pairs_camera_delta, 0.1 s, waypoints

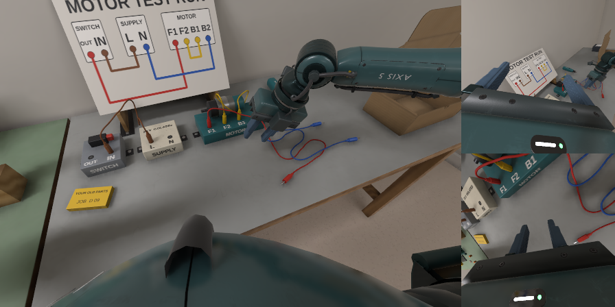R 65 -47 493, -37 49 79, 93 15 34, 39. L -301 -163 125, 36 -65 67, 83 55 9, 110. Base. Head -9 49. Camera 446, 0 -66 -75

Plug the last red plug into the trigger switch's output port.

R: position x=+16 y=+7 z=-9 rotation rx=-7.5 ry=+4.1 rz=+4.4 grip=+2 | L: position x=+0 y=+0 z=+0 | base forward=+0 left=-1 turn_left=+0.0 | head pan=+0.4 tilt=-0.2
